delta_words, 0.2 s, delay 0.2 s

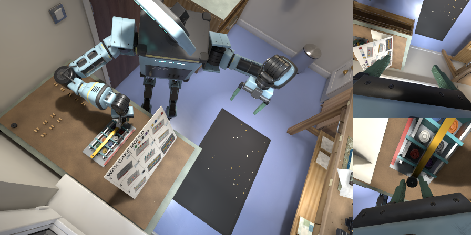R -123 1050 426, 0 100 0, -99 0 -15, 34. L 432 695 392, -17 94 -29, 86 0 -52, 110. Base. Camera 1974, 16 90 40, 98 -18 0

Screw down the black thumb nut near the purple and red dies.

R right 0 ccw 47 tipright 1 L right 0
